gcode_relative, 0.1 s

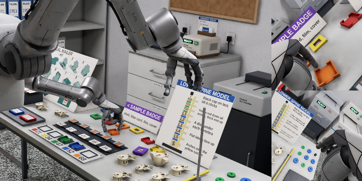R 487 -427 401, 0 0 -100, 100 0 0, 104, tips 9 -10 133, 25 112 135, 7 113 135, -11 113 131. L 699 176 17, 0 0 -100, -97 25 0, 32, tips 13 -17 134, 16 -84 135, 7 -47 80, -11 -43 71. Base. Camera -470 -1332 782, 62 73 -29, 77 -64 5

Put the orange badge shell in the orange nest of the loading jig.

T2 G91 G1 X0.0 Y0.0 Z0.0 A0.0 B0.0 C0.0 S26.0
T2 M100 (thumb) 0.0 -1.0 0.0
T2 M100 (index) 0.0 1.0 0.0
